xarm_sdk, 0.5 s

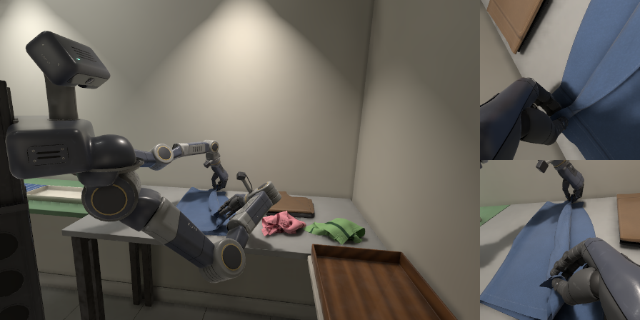R 512 -12 846, -56 53 -64, 68 73 0, 0, tips 15 44 122, 23 58 126, 4 57 126, -12 50 122, -28 52 109. L 721 336 816, -9 49 -87, -68 61 42, 0, tips 16 -45 122, 16 -59 126, 4 -56 125, -13 -51 122, -27 -54 110. Base. Camera -60 -797 1259, 63 75 -21, 77 -64 2
right.set_servo_cartesian([511.7, -12.4, 846.1, 179.8, -50.3, 137.2])
right.set_gripper_position(0)
right.move_thumb(14.7, 44.0, 122.2)
right.move_index(23.5, 57.7, 126.1)
right.move_middle(3.9, 56.6, 125.6)
right.move_ring(-12.5, 50.3, 122.1)
right.move_little(-28.1, 51.7, 109.4)
left.set_servo_cartesian([720.7, 335.7, 816.5, 154.3, 16.2, -139.7])
left.set_gripper_position(0)
left.move_thumb(15.8, -45.3, 121.7)
left.move_index(16.2, -58.7, 125.6)
left.move_middle(4.0, -56.3, 125.1)
left.move_ring(-12.5, -50.8, 121.8)
left.move_little(-27.2, -53.6, 109.6)
base.move(0.0, 0.0, 0.0)

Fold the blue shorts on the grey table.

right.set_servo_cartesian([512.7, -14.1, 844.2, 179.9, -50.2, 137.1])
right.move_thumb(19.5, 73.5, 105.9)
right.move_index(19.7, 35.9, 116.0)
right.move_middle(4.7, 44.9, 120.2)
right.move_ring(-12.3, 50.7, 121.9)
right.move_little(-28.0, 52.1, 109.4)
left.set_servo_cartesian([720.9, 334.6, 815.3, 154.1, 16.6, -139.8])
left.move_thumb(20.1, -73.5, 105.5)
left.move_index(19.9, -36.6, 116.5)
left.move_middle(4.6, -47.6, 120.6)
left.move_ring(-12.5, -51.2, 121.9)
left.move_little(-27.2, -53.5, 109.7)
